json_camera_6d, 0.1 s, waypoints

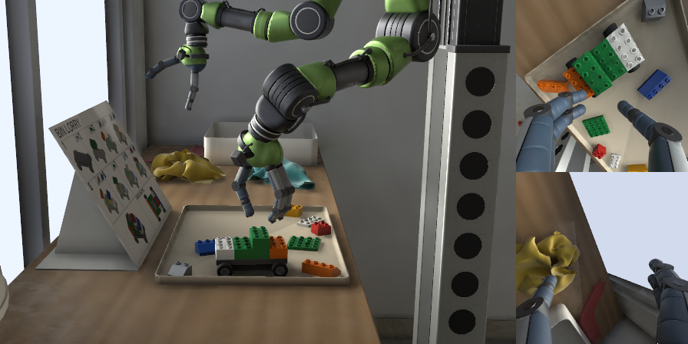R -254 -238 1986, -59 78 23, -77 -62 14, 126, tips 0 -75 146, 12 74 147, -12 74 147. L 9 72 1281, 4 98 21, -80 -9 59, 44, tips 0 31 146, 12 -30 147, -12 -30 147. Base. Camera 453, 1 -98 -22
{"right": {"position": [-0.254, -0.238, 1.986], "rotation": [-0.251, 0.098, -0.963, -0.769, -0.624, 0.137], "gripper": 0.126, "thumb": [0.000, -0.075, 0.146], "index": [0.012, 0.074, 0.147], "middle": [-0.012, 0.074, 0.147]}, "left": {"position": [0.009, 0.072, 1.281], "rotation": [-0.599, 0.195, -0.777, -0.800, -0.094, 0.593], "gripper": 0.044, "thumb": [0.000, 0.031, 0.146], "index": [0.012, -0.030, 0.147], "middle": [-0.012, -0.030, 0.147]}, "base": [0.000, 0.000, 0.000]}

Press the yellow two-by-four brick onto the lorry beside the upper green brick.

{"right": {"position": [-0.254, -0.238, 1.986], "rotation": [-0.251, 0.098, -0.963, -0.769, -0.624, 0.137], "gripper": 0.126, "thumb": [0.000, -0.075, 0.146], "index": [0.012, 0.074, 0.147], "middle": [-0.012, 0.074, 0.147]}, "left": {"position": [0.013, 0.066, 1.305], "rotation": [-0.897, 0.130, -0.422, -0.440, -0.178, 0.880], "gripper": 0.043, "thumb": [0.000, 0.031, 0.146], "index": [0.012, -0.030, 0.147], "middle": [-0.012, -0.031, 0.147]}, "base": [0.001, -0.001, 0.000]}
